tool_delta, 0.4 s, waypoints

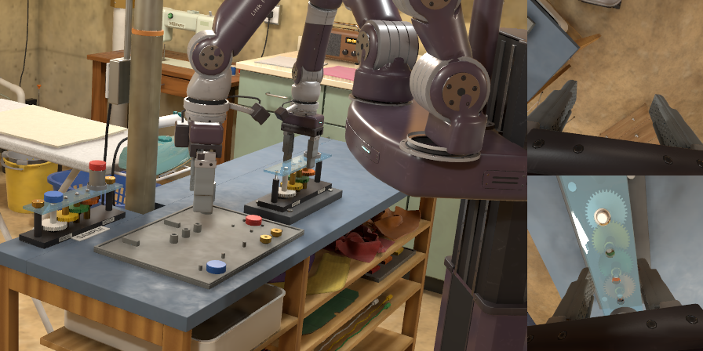R 139 593 2126, 0 100 -1, -86 0 51, 56. L -64 437 1324, 0 100 0, 13 0 -99, 94. Base. Camera 712, 2 29 96, 100 -8 0

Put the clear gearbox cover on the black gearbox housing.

R500500509500500500490 L500500500500500500500 B500500500
